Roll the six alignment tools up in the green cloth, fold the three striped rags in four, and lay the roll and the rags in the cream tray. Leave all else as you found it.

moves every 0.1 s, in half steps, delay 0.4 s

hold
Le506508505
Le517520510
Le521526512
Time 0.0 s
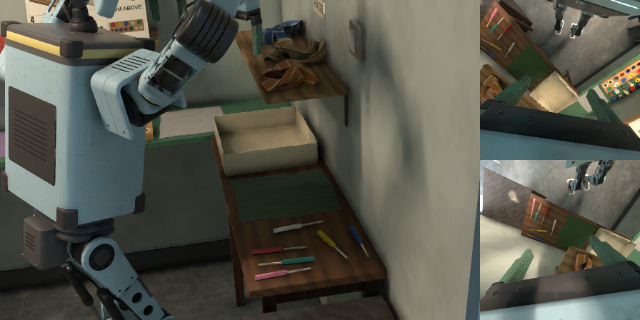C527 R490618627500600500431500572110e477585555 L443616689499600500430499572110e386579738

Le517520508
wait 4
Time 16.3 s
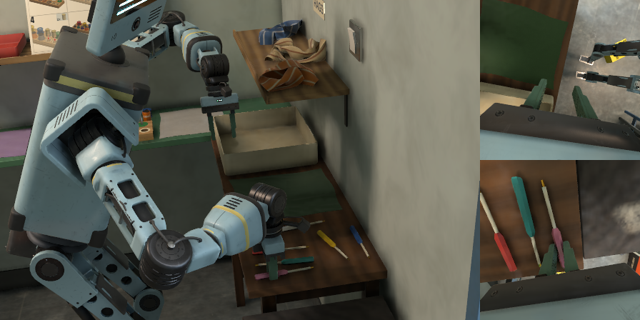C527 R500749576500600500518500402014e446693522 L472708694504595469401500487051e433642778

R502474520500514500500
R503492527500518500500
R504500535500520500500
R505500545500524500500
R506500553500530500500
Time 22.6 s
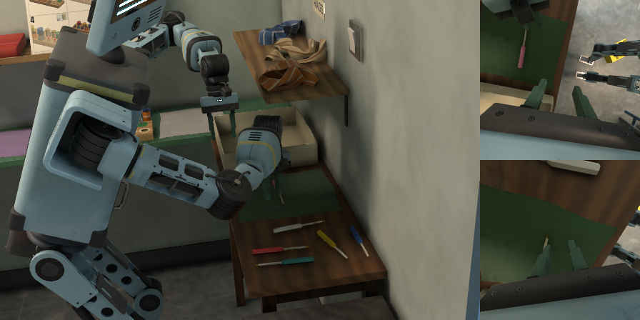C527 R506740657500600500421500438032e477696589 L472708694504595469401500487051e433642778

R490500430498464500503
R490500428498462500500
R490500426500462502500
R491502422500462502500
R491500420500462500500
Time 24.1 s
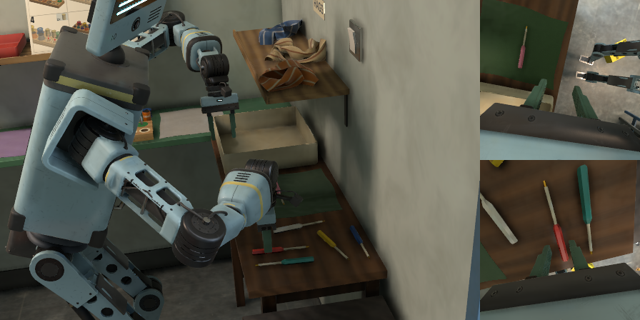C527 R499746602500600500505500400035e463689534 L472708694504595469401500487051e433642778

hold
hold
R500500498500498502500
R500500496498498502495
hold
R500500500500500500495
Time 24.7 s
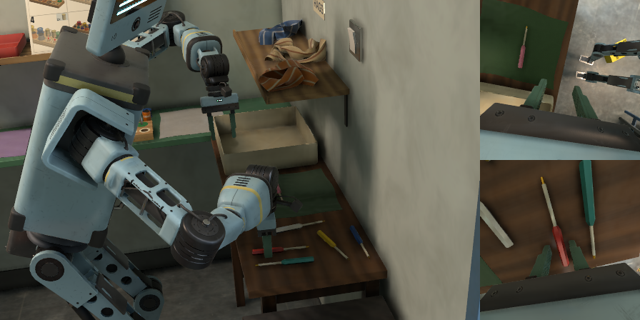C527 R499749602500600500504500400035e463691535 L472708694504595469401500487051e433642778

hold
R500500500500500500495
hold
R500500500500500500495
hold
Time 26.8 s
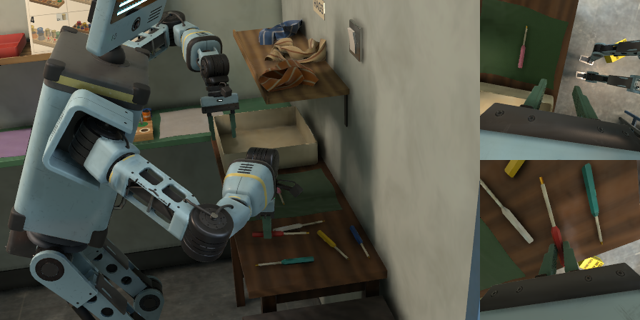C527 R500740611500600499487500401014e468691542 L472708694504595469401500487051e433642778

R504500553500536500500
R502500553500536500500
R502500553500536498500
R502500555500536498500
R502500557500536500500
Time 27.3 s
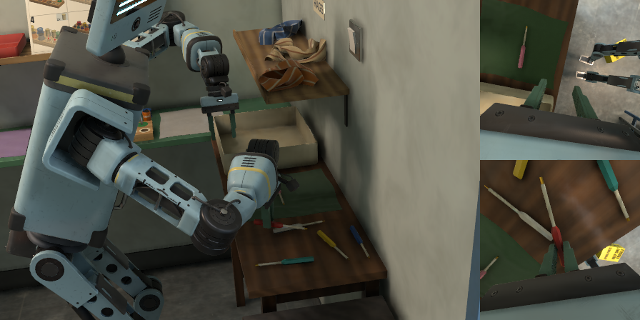C527 R501740624500600500457500410014e472695554 L472708694504595469401500487051e433642778

R503500559500536500500
R503500561502536500500e516490552
R503500563502536500500e518484552
R503498563500536500500e509492559
R500500568500536500500
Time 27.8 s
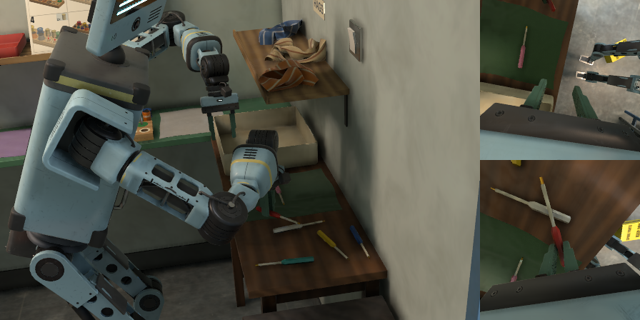C527 R502740639500600499429500429014e474699569 L472708694504595469401500487051e433642778

R502498573500536498500
R501500577500534498500
R503498577500532498500
R501500579502530500500
R501504583502526500500
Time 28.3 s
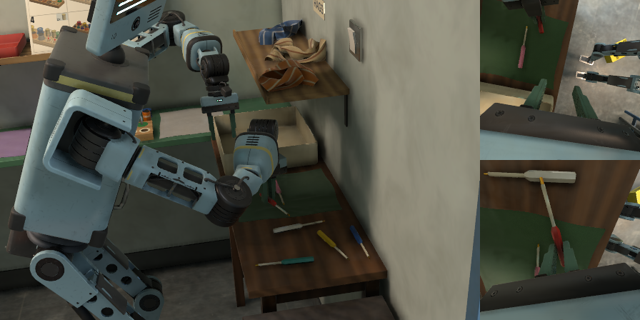C527 R502741658500600500409500458014e477697587 L472708694504595469401500487051e433642778

R501510585500522500500
R501516566500514498500
R499522540500508498500
R500526516
R500526504
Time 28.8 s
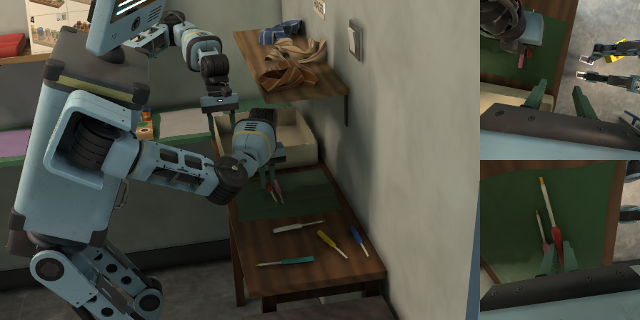C527 R503742680499600500401499483014e474693610 L472708694504595469401500487051e433642778

R500522500
R500516500
hold
hold
hold
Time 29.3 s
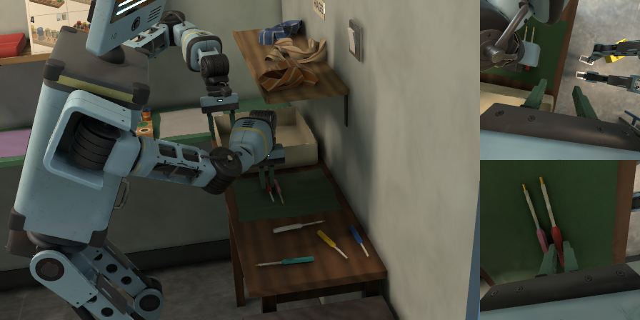C527 R503748685500600500401500487014e471693616 L472708694504595469401500487051e433642778

R500500500500500500510
R500500500500500500506
hold
hold
hold
hold
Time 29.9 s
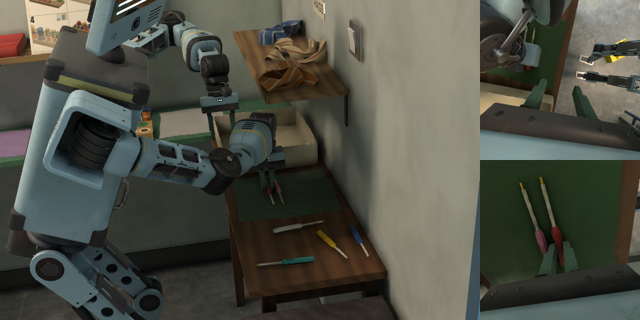C527 R503749685500600500401500487023e471694616 L472708694504595469401500487051e433642778

R500486498
R500472498
R500466496
R501470494
R503482490500496500500
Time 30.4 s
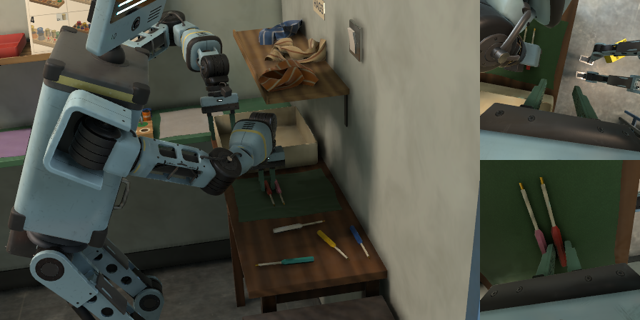C527 R503749685500600500401500487020e471693615 L472708694504595469401500487051e433642778

R501492488500492502500
R502498484500488502500
R504498480500484500503
R505500474500478500500
R505498472500474500500
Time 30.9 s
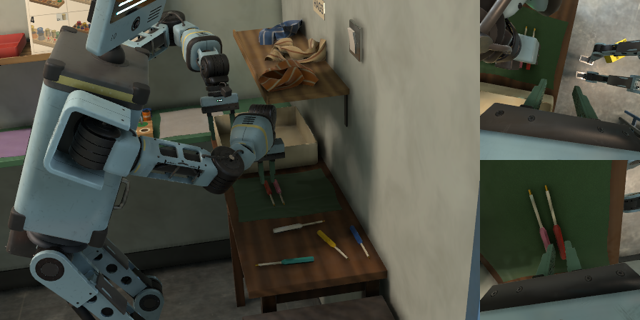C527 R503742684500600500401500486020e473692613 L472708694504595469401500487051e433642778

R506498468500470500500
R506498466500468500503
R506500464500466500500
R506500464500464500500
R508500465500464500500
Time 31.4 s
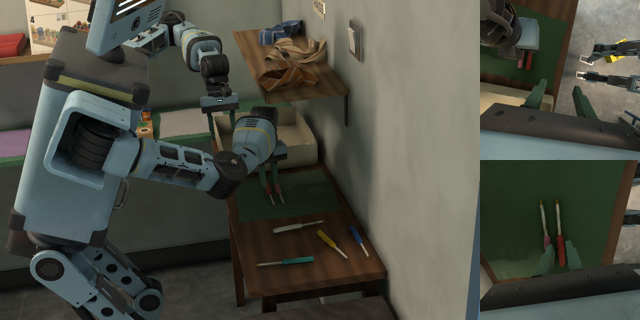C527 R504741677500600500406500466023e476693605 L472708694504595469401500487051e433642778

R508498463500464500504
R508498463500464500500
R508500463498464500500
R506500460498464500500
R506500460500464502503
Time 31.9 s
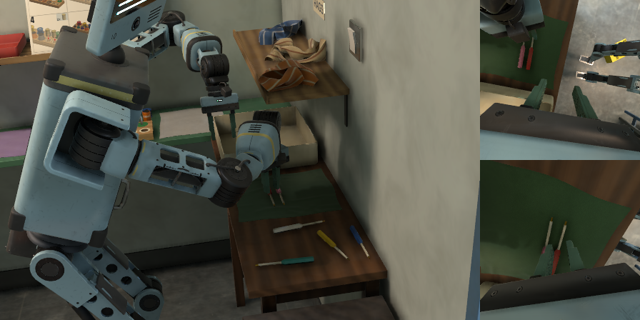C527 R506741667500600500422500437030e478692595 L472708694504595469401500487051e433642778

R509500459500464502500
R509500459500464500500
R509500459500464500500
R507500458500464500500
R509500455500464500500
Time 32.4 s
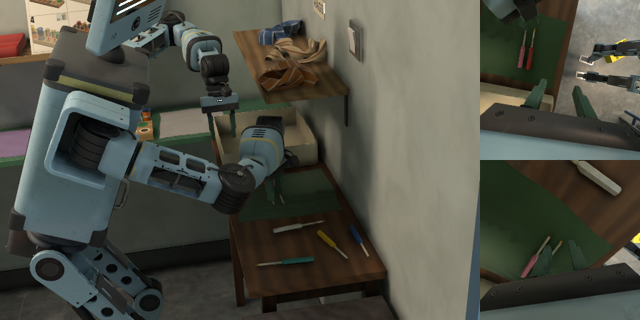C527 R508741657500600500448500415033e480691585 L472708694504595469401500487051e433642778

R509500453500464500503
R509500453500464500500
R510500451498464500500
R512500449498464500500
R512502447500466500500
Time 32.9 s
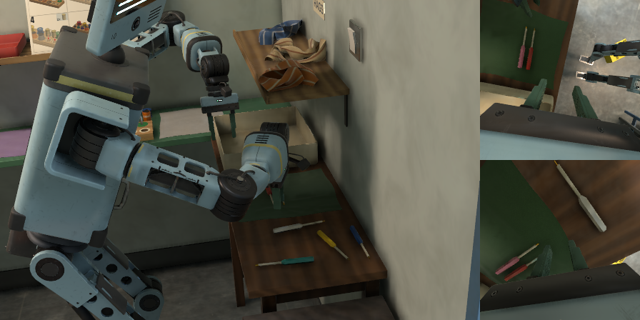C527 R510741646500600500477500403033e480689575 L472708694504595469401500487051e433642778

R510514451500470500500
R509526459500476500500
R505532476
R503530492500496500500
R502524498
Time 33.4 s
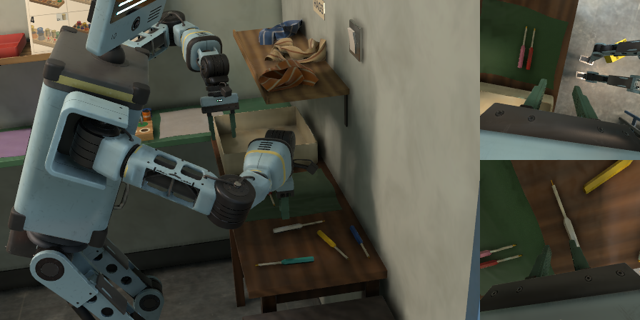C527 R513741631500600500513500401036e479686561 L472708694504595469401500487051e433642778

R500516500
hold
hold
R500500500
hold
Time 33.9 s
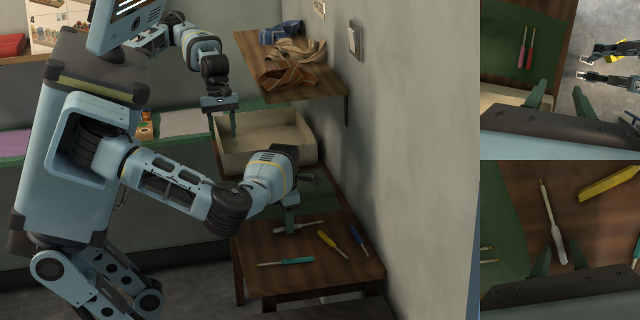C527 R514748627500600500522500402036e477689559 L472708694504595469401500487051e433642778

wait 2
R500500500500500500495
hold
R500500500500500500495
R500500500500500500495
hold
R500500500500500500495
hold
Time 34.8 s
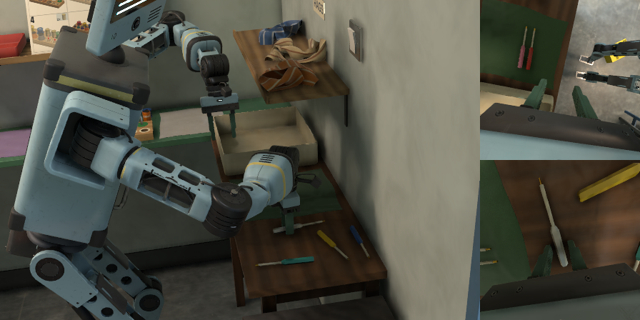C527 R514749627500600500522500402031e477689559 L472708694504595469401500487051e433642778

R500500500500500500495
hold
R500500500500500500495
hold
hold
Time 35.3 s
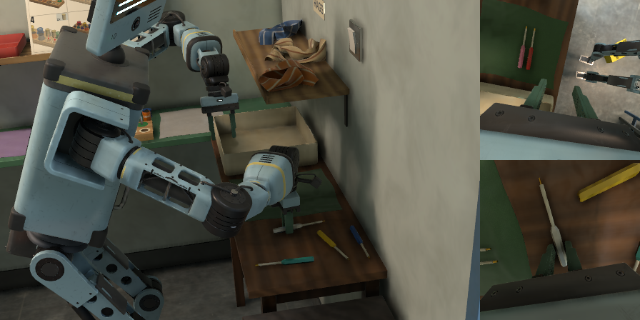C527 R514749627500600500522500402016e477689559 L472708694504595469401500487051e433642778

hold
R500500500500500500496
R500500500500500500505
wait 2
Le500512502
Le500534504
Le500544504
Le498542504
Le500548500
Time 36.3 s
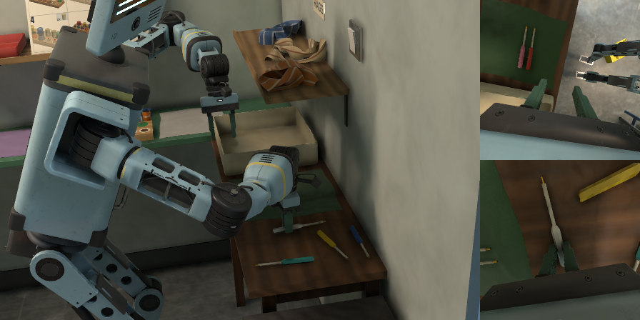C527 R514749627500600500522500402014e477689559 L472708694504595469401500487051e433643779

Le498550502
Le498548500
Le500546496
Le501548494
L500502500502502500500e501550492
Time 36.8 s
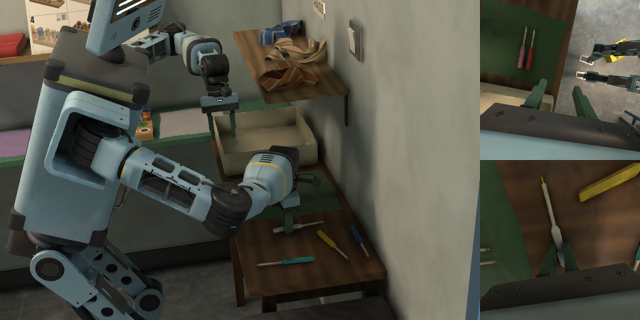C527 R514749627500600500522500402014e477689559 L472708694504595469401500487051e432656779

Le501548490
L500500500500500500500e499550488
R498502500 Le499552488
Le500552484
R500500500 Le500554480
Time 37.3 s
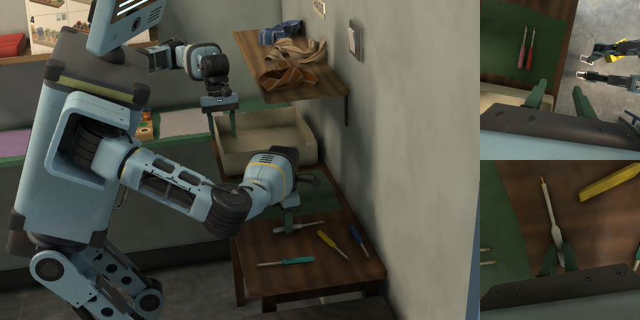C527 R514749627500600500522500402014e477689559 L472708694504595470401500488051e432668778

Le501554476
L500502500e501556472
Le501554470
hold
hold
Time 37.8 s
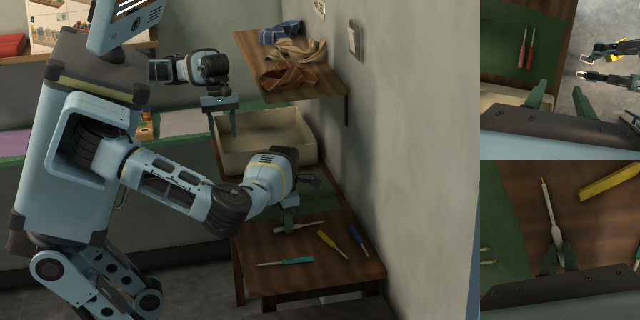C527 R514749627500600500522500402014e477689559 L472708694504595469401500487051e432683773

hold
R500486504500502500500 L500502502
R497472506500504500500 L499504506498498500500
R497462512500508500500 L499506508496496500500
R494464513500512500500 L499506510494496497500e478494518
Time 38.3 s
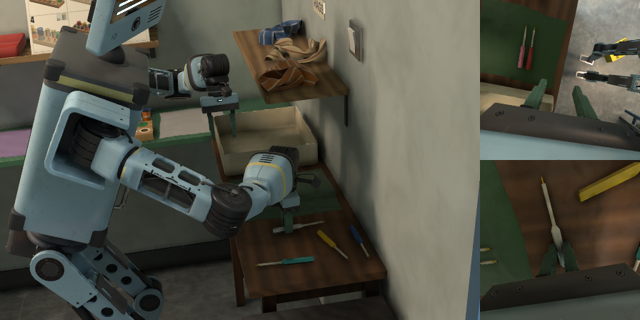C527 R514749627500600500522500402014e477689559 L472708694504595469401500487051e432690770

R494476517500514500500 L499506510494496497500
R494492519500516502500 L499506510494496499500
R494500521500520500500 L499506508494496499500
R492502521500524500500 L499506510496496500500
R491500523500526500500 L499506510496496500500
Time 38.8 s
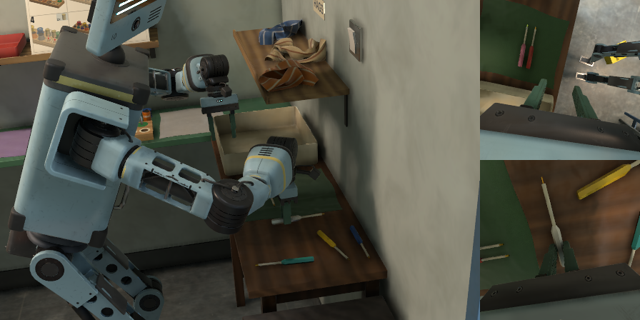C527 R513741629500600500515500401014e479687561 L472709696506594466401500485051e428689773

R491500525500530500500 L499504510494494497500
R491500525500532500500 L499506510494494497500
R489500527500534500500 L499506510496496500500
R491500527500536500500 L501506508496496500500
R491500527500536500500 L501506508494496499500
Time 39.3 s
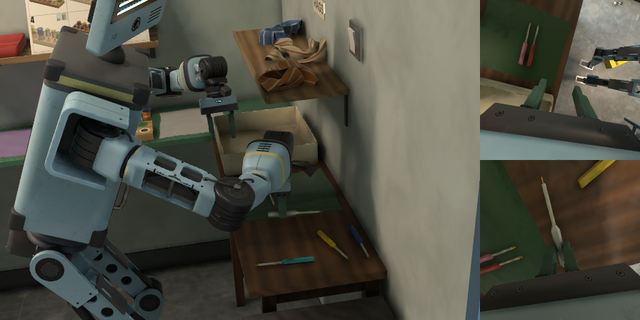C527 R511741635500600500493500400014e479689566 L471711699508592462402500481051e422689776

R491500527500536500500 L499504508
R488500531500536500500 L499504508496498500500
R488500531500536500500 L499504508496496498500
R488500531500536500500 L499506508496496498500
R490500531500536500500 L499504506496496500500
